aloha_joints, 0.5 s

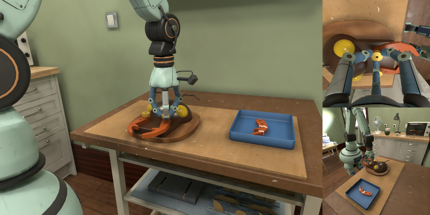R joints 13 17 121 4 33 -168, 375 -94 80, 0 0 -100, -87 49 0, 21, tips 0 -17 146, 17 10 146, -16 10 146. Torso joints 241. Base. Camera -186 -430 331, 80 50 -33, 52 -85 -5
[0.235, 0.304, 2.108, 0.074, 0.573, -2.926, 0.15, 0.000, -0.017, 0.146, 0.017, 0.010, 0.146, -0.016, 0.010, 0.146, 0.241, 0.000, 0.000, 0.000]

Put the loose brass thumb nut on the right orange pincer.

[0.237, 0.301, 2.112, 0.076, 0.568, -2.009, 0.05, 0.000, -0.001, 0.138, -0.002, -0.002, 0.135, 0.003, -0.002, 0.134, 0.241, 0.000, 0.000, 0.000]
